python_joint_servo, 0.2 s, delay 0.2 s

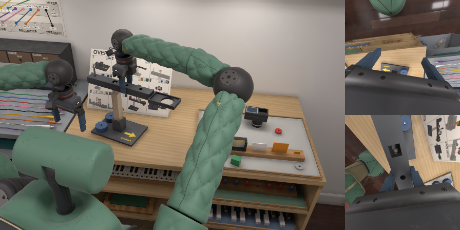R joints 123 4 -99 86 -57 86 -14, 674 241 254, 0 0 -100, 100 2 0, 40. L joints 139 72 -100 141 129 -101 72, 393 301 237, 0 0 -100, 0 100 0, 110. Torso joints 472. Base. Camera -276 -446 966, 72 36 -59, 45 -89 2
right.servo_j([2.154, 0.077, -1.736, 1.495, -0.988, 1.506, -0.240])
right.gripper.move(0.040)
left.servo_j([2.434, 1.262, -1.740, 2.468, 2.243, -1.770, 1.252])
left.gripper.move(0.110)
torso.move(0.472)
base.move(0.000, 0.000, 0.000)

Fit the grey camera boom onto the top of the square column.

right.servo_j([2.149, 0.077, -1.753, 1.511, -0.992, 1.481, -0.237])
right.gripper.move(0.030)
